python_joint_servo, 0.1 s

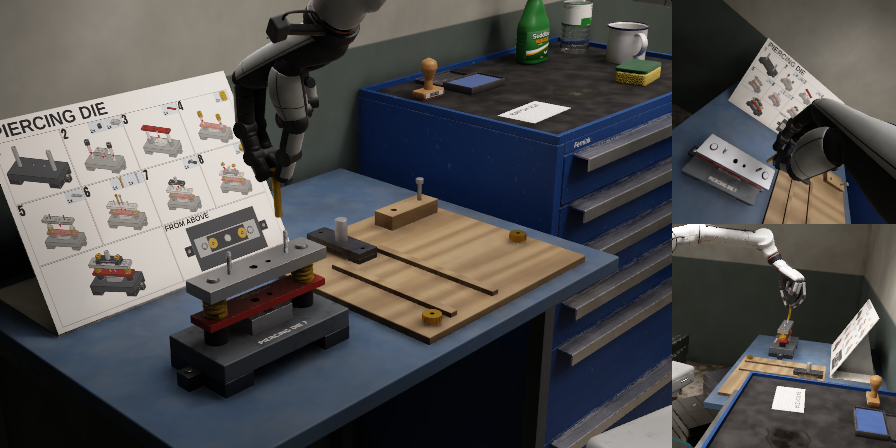R joints -49 7 85 -44 69 23, 511 420 239, 1 -1 -100, 97 23 0, 4, tips 22 54 176, 34 79 178, 8 80 178, -14 60 80, -31 60 72. Torso joints 358. Base. Camera -554 966 645, 80 -47 -38, -51 -86 -1
arm.servo_j([-0.851, 0.117, 1.486, -0.764, 1.213, 0.408])
arm.gripper.move(0.004)
arm.move_thumb(0.022, 0.054, 0.176)
arm.move_index(0.034, 0.079, 0.178)
arm.move_middle(0.008, 0.080, 0.178)
arm.move_ring(-0.014, 0.060, 0.080)
arm.move_little(-0.031, 0.060, 0.072)
torso.move(0.358)
base.move(0.000, 0.000, 0.000)

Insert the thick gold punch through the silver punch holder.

arm.servo_j([-0.935, 0.157, 1.434, -0.811, 1.269, 0.467])
arm.gripper.move(0.000)
arm.move_thumb(0.022, 0.064, 0.174)
arm.move_index(0.033, 0.074, 0.177)
arm.move_middle(0.009, 0.075, 0.176)
arm.move_ring(-0.015, 0.060, 0.080)
arm.move_little(-0.030, 0.059, 0.073)
